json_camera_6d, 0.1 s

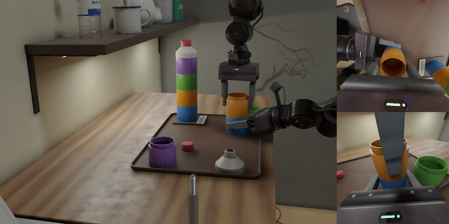R 208 32 1152, -77 13 63, 59 -24 77, 68. L 210 -27 1131, 3 96 28, -90 -10 43, 69. Base. Camera 393, -3 -96 -28
{"right": {"position": [0.208, 0.032, 1.152], "rotation": [-0.245, -0.964, -0.107, 0.591, -0.236, 0.771], "gripper": 0.068}, "left": {"position": [0.210, -0.027, 1.131], "rotation": [-0.440, 0.266, -0.858, -0.897, -0.098, 0.430], "gripper": 0.069}, "base": [0.000, 0.000, 0.000]}

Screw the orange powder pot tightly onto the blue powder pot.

{"right": {"position": [0.209, 0.031, 1.151], "rotation": [-0.247, -0.963, -0.110, 0.590, -0.240, 0.771], "gripper": 0.059}, "left": {"position": [0.210, -0.026, 1.131], "rotation": [-0.789, 0.190, -0.584, -0.614, -0.212, 0.761], "gripper": 0.061}, "base": [0.000, 0.000, 0.000]}
